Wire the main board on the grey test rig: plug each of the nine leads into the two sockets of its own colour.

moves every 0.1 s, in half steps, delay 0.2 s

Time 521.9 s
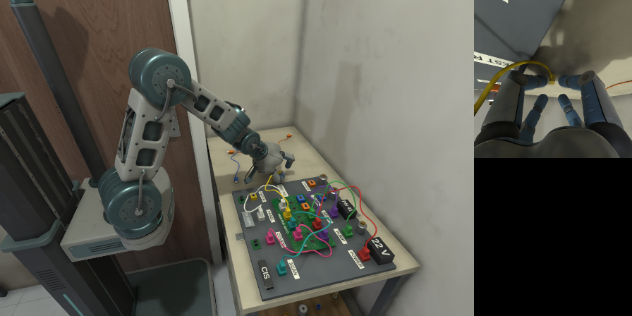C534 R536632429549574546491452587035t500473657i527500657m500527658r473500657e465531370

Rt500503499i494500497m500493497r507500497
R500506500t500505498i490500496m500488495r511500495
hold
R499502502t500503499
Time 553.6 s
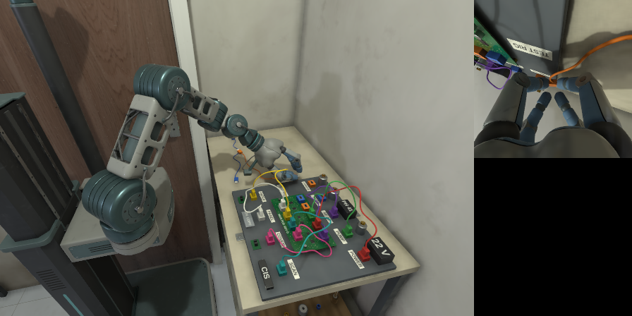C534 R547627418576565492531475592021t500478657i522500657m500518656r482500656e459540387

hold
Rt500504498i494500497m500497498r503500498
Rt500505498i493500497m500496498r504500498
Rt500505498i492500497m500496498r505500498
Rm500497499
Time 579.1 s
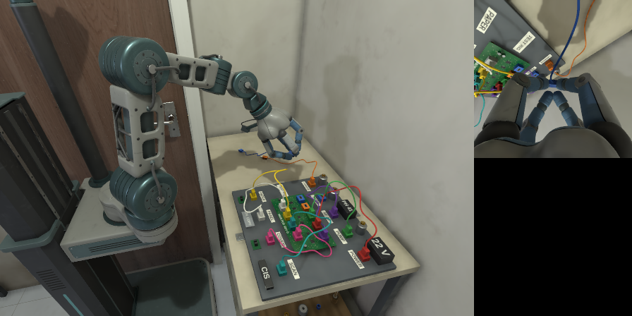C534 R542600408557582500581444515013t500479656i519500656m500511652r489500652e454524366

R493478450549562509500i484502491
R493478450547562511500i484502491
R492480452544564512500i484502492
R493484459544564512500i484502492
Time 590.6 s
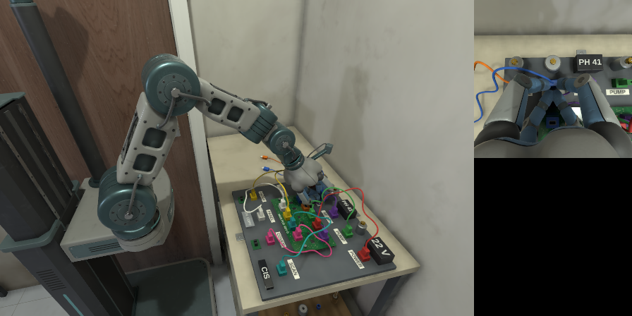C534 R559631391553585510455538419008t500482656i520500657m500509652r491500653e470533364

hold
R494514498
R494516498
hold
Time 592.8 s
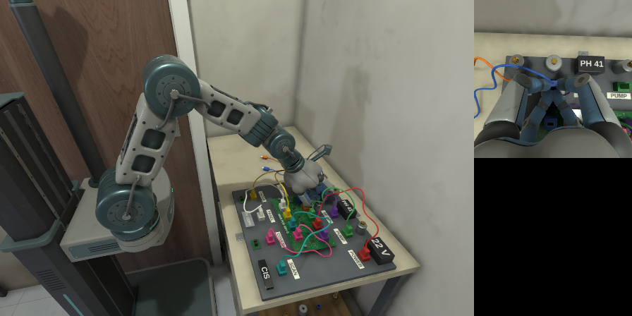C534 R559631391553584513461538416007t500482656i519500657m500508652r491500652e471533363

R493522502498512508500
R493522502498508506500
hold
hold
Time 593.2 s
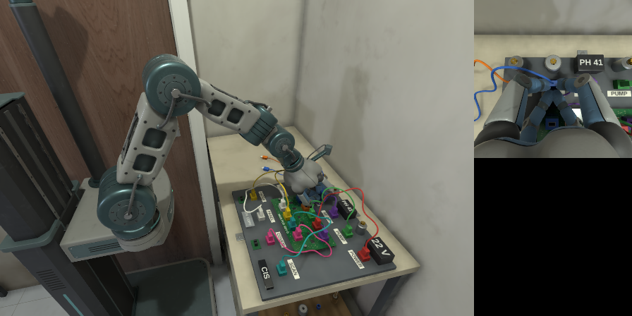C534 R559631391554584509454538420006t500482656i520500657m500508652r491500652e471533365

R495524496498492508500
R495524495498484508500
R495524495498482506500
R495524496498486506500
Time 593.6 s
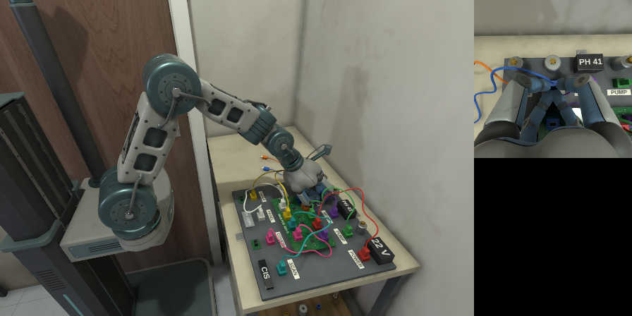C534 R559631391553584512458538417007t500482656i519500657m500508652r491500652e471533364

R494524498500498506500
R494524500500510506500
R493526504498518508500
R492526506498524508500
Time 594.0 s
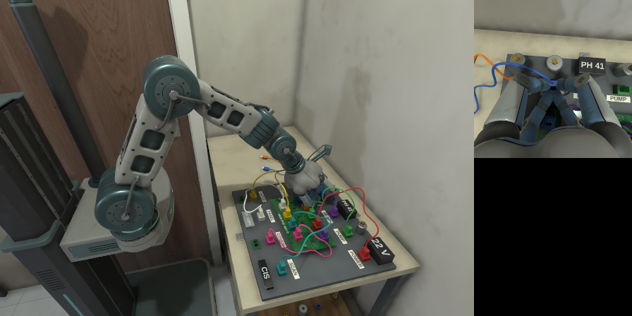C534 R559631391553583513460539417007t500482656i519500656m500508652r491500652e471533363

R492526506500524508500
R491526504500520506500
R492526500500508506500
R493526496498494506500
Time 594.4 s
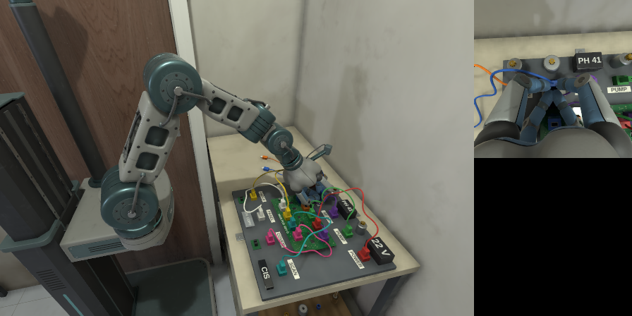C534 R559631391554584506448538423006t500483655i520500657m500508652r491500652e471532367

R493526494498484506500
R493526494500482506500
R493526496500488506500
hold
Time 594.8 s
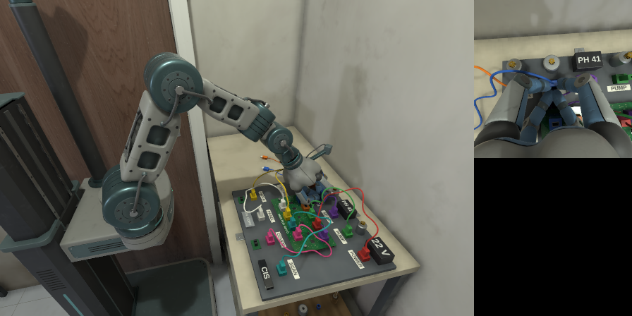C534 R559631391554584508453538420006t500483655i520500657m500508652r491500652e471532365

hold
R494518500500506506500t500525485i459500470m500473479r528500478
R496510501500512506500t500523487i462500475m500477483r524500482
R496506501498510506500t500521488i465500477m500479485r522500484
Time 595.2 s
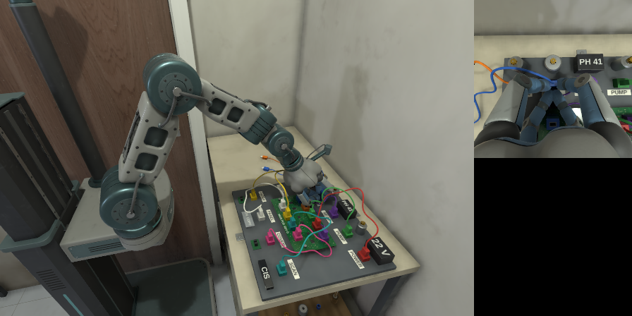C534 R559631391554584509453538420006t500483655i520500657m500508652r491500652e471532365

R496502499t500519490i467500479m500481487r520500486
R497500497499492504500t500518490i468500480m500482487r518500487
R497498495501480502500t500518491i469500482m500483489r517500489
R497498495501480502500t500517491i470500482m500484489
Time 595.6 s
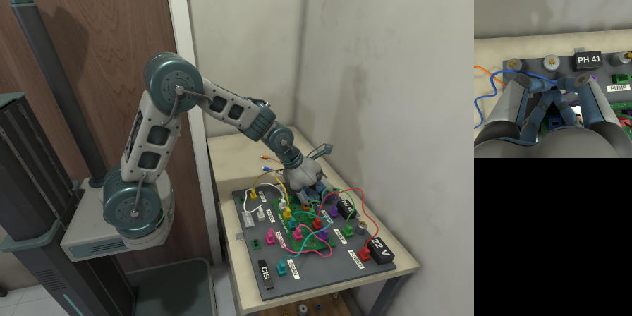C534 R559631391553585506450537422007t500483656i520500657m500508652r491500653e471532366

R499498498500488500500i471500483m500485490r516500489
R498498501500500500500
R498498501500508500500r516500490
R498498501500508500500
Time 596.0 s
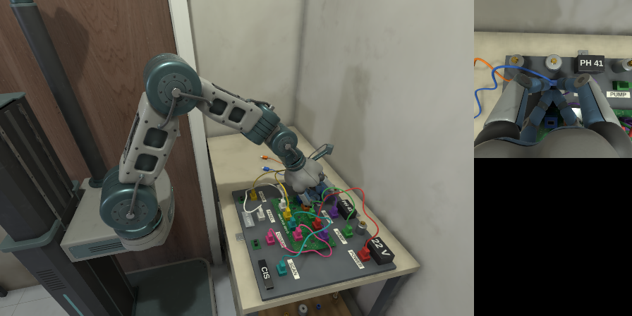C534 R559631391551585511457537417008t500482656i520500657m500509652r491500653e471532364

hold
Rt500517491i472500484m500486490r515500490
hold
hold
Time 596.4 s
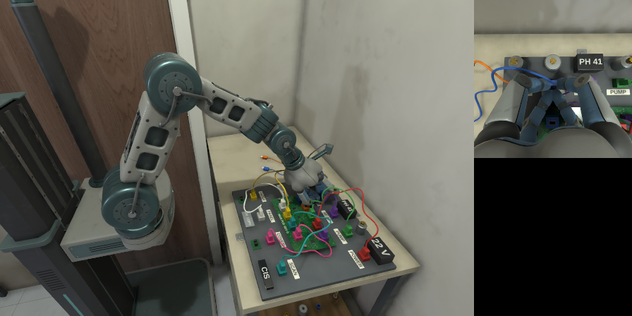C534 R559631391552585510454537419008t500482656i520500657m500509652r491500653e471532365

R498506501500504500500
R498512501500508500500
R498516501499510502500e504512507
R498520501499510502500e504514507
R498520499499504504500e509508507
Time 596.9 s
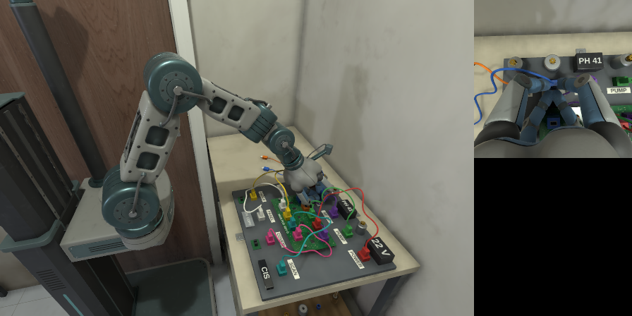C534 R559631391553585507451537421007t500482656i520500658m500509652r491500653e471533366

R498518499
R498512499501498504500
R498508499500500506500
R500504500499500518500
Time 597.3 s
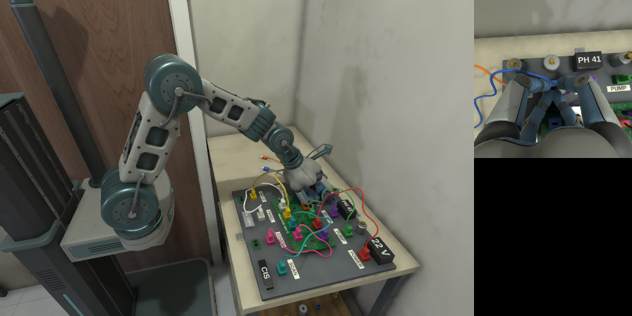C534 R559631391553585507450537422007t500482656i520500658m500509652r491500653e471533366

R500502500496500528500t500516492i472500484m500486491
R500504500498500522500t500510495i479500489m500493496r508500495
R498506499t500501499i493500496m500506502r495500501
Rt500494502i503500500m500515505r486500505
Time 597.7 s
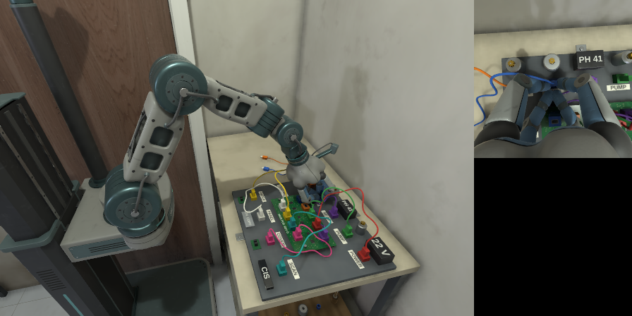C534 R559630391541591505446529421008t500482656i521500658m500509652r490500653e474533367

Rt500493502i504500500m500515505r486500505
R500506500499500502500t500493502i504500500
Rm500508502r494500501
Rt500499500m500508503r494500502
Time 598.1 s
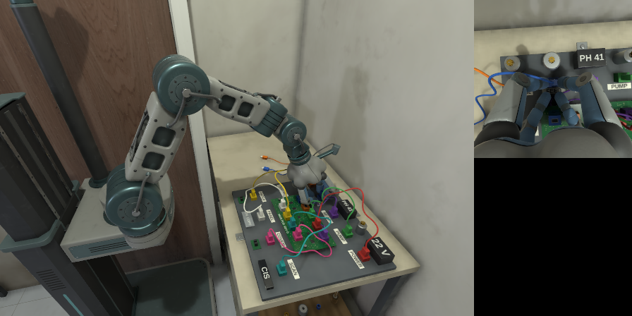C534 R559631391541591505445529421025t500475658i524500658m500519656r480500656e474534367

R498500499i502500500m500509503r493500502
R492486498i501500500m500510503r492500502
R485470496i499500500m500510503
R476456496i499500500m500508502r498500500
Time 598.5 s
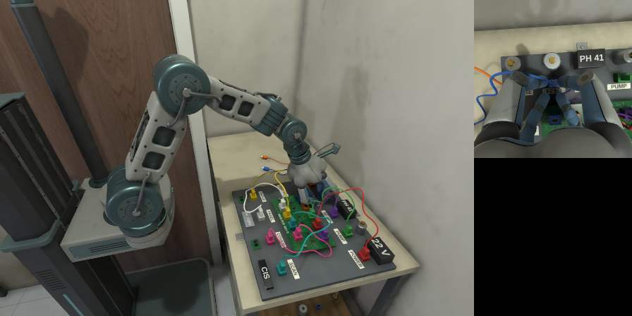C534 R558630391540591505445528421030t500474658i526500657m500524657r475500658e474533367

R474448495500498500500m500501500r502500500
R474438497499494498500m500497499
R477426500497486495500m500495499
R474412503494478492500
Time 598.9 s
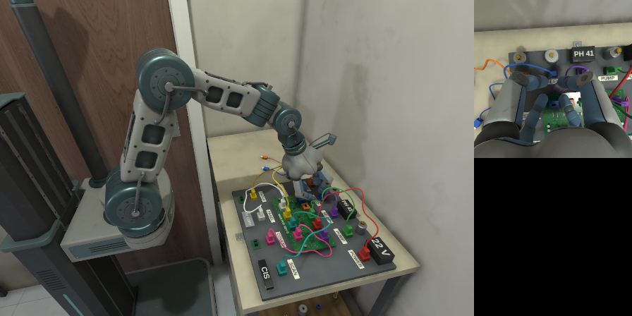C534 R553617390542591506448529419035t500474658i525500657m500528658r474500658e465529363

R476406506490468491500
R478426511479448494500
R483456516465428499500
R488480520458418503500
